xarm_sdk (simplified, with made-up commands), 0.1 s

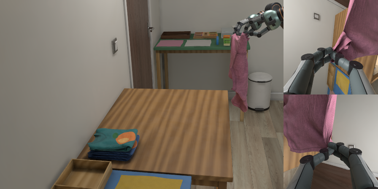R 635 -152 422, 82 30 -48, 50 0 86, 0, tips 0 -1 142, 12 2 143, -12 12 147. L 637 150 504, 82 -29 -48, -51 0 -86, 0, tips 0 7 146, 12 -3 146, -12 -5 146. Base. Camera 906 1684 861, 14 -91 -39, -99 -13 -7
right.set_servo_cartesian([635.3, -152.4, 421.8, 119.2, -8.5, 105.0])
right.set_gripper_position(0)
right.move_thumb(0.0, -0.8, 142.4)
right.move_index(11.5, 1.7, 143.1)
right.move_middle(-11.5, 11.9, 146.7)
left.set_servo_cartesian([636.8, 150.2, 504.0, -119.3, -8.7, -104.8])
left.set_gripper_position(0)
left.move_thumb(0.0, 7.3, 145.9)
left.move_index(11.5, -3.4, 146.4)
left.move_middle(-11.5, -5.1, 146.4)
base.move(0.0, 0.0, 0.0)

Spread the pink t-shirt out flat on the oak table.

right.set_servo_cartesian([632.2, -152.9, 423.1, 119.0, -8.5, 105.0])
right.move_thumb(0.0, 14.7, 133.2)
right.move_index(11.5, -5.6, 139.5)
right.move_middle(-11.5, -7.1, 138.4)
left.set_servo_cartesian([633.5, 149.8, 505.6, -119.2, -8.7, -104.8])
left.set_gripper_position(2)
left.move_thumb(0.0, -17.5, 131.6)
left.move_index(11.5, 14.4, 137.0)
left.move_middle(-11.5, 12.5, 136.9)
